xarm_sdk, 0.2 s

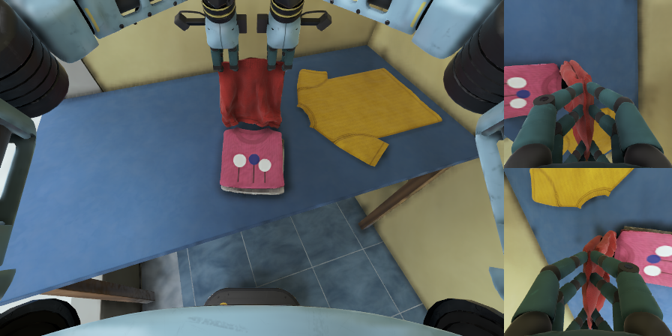R 639 -63 238, 34 0 -94, -94 1 -34, 0, tips 18 -6 132, 19 9 132, -19 9 132, -19 -8 132. L 641 59 237, 34 0 -94, 94 -1 34, 1, tips 20 4 131, 19 -13 132, -19 -10 132, -19 7 132. Base. Head 0 56. Camera 127 0 537, 55 0 -83, 0 -100 0
right.set_servo_cartesian([639.5, -63.2, 237.8, -160.0, -0.1, -90.3])
right.set_gripper_position(0)
right.move_thumb(17.7, -6.5, 131.6)
right.move_index(18.6, 9.5, 132.3)
right.move_middle(-18.6, 9.0, 131.9)
right.move_ring(-18.6, -8.1, 132.1)
left.set_servo_cartesian([640.7, 59.3, 236.7, 160.2, 0.0, 89.5])
left.set_gripper_position(4)
left.move_thumb(20.1, 4.2, 131.4)
left.move_index(18.6, -12.6, 131.9)
left.move_middle(-18.6, -10.1, 132.3)
left.move_ring(-18.6, 6.7, 131.6)
base.move(0.0, 0.0, 0.0)
head.move(0.0, 56.1)

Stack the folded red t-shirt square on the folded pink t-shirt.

right.set_servo_cartesian([616.6, -63.1, 227.2, -161.1, -0.1, -90.3])
right.move_thumb(18.6, 24.1, 110.8)
right.move_index(18.6, -34.0, 97.6)
right.move_middle(-18.6, -32.9, 98.3)
right.move_ring(-18.6, 32.8, 99.1)
left.set_servo_cartesian([617.9, 59.1, 226.1, 161.2, 0.0, 89.5])
left.set_gripper_position(0)
left.move_thumb(18.6, -25.1, 111.1)
left.move_index(18.6, 30.6, 99.2)
left.move_middle(-18.6, 33.2, 98.0)
left.move_ring(-18.6, -32.6, 98.7)
base.move(-0.1, 0.0, 0.0)
